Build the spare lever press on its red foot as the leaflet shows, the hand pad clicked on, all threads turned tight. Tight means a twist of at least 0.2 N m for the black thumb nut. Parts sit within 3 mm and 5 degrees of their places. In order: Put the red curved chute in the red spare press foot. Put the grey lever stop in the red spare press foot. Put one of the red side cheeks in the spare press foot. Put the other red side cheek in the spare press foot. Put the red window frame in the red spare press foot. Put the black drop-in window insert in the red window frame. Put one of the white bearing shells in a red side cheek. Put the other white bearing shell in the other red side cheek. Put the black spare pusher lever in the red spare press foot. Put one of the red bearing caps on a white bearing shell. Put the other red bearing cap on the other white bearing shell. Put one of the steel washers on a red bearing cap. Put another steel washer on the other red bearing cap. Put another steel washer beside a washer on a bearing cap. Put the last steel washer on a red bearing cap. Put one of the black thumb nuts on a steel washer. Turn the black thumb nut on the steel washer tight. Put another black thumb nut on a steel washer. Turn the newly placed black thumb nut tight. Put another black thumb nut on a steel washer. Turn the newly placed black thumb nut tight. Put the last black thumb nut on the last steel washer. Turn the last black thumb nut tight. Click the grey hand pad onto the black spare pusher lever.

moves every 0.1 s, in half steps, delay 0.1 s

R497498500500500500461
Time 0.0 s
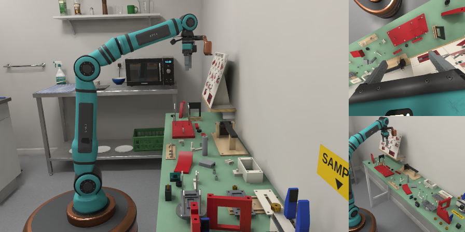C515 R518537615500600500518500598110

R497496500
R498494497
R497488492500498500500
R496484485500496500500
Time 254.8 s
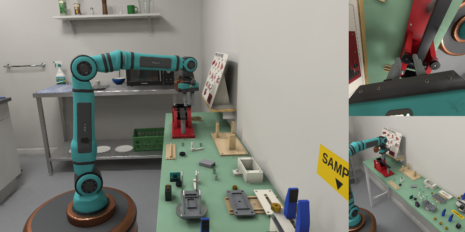C515 R519590630500600500413500450032

hold
R498496497
R498496497500508500468
R498496497500544500500
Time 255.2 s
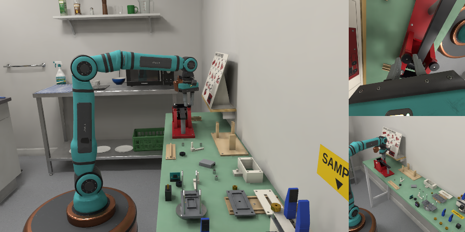C515 R519590630500600500415500448025

R499498498500588500500
R499498498500624500500
R499498498500642500500
R499498498500648500500
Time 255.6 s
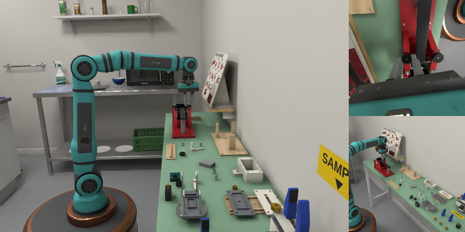C515 R519590630500600500400500500025

R497498500500650500500
R497498500502650499500
R497498500502650499500
R496498498502650499500
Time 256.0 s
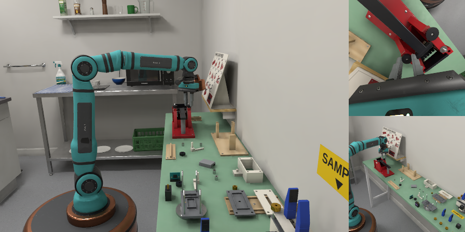C515 R519590630500600500424500566025

R496498498502650499500
R496498498500650500500
R497498500500650500500
R497498500500650500500
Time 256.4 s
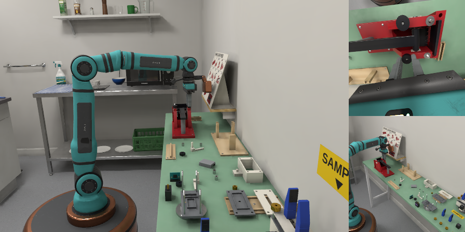C515 R519590630500600500506500600025

R497498500500650500500
R497498500500650500500
R497498500500650500500
R497498500502652499500
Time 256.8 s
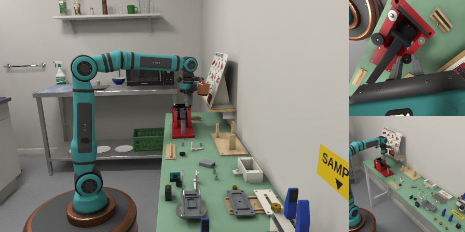C515 R519590630500600500570500572025

R497498500502644499500
R497498500500606500500
R499498498500562500500
hold
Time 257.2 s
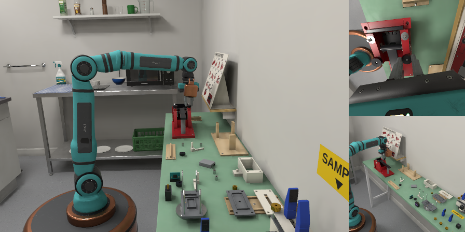C515 R519590630500600500600500507023

hold
hold
hold
R499498498500540500500
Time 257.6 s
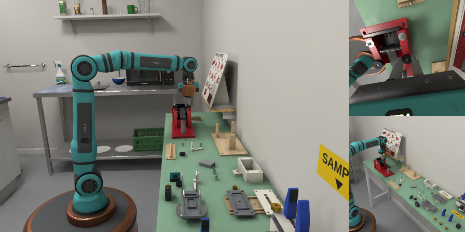C515 R519590630500600500600500503023

R499498498500570500500
R499498498500570500500
hold
hold
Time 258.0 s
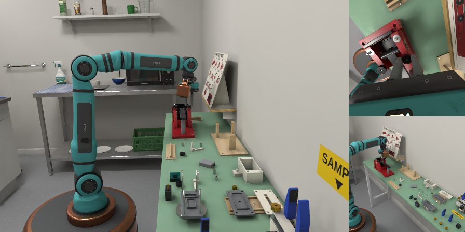C515 R519590630500600499597500475023

hold
hold
R497498500502504499500
hold
hold
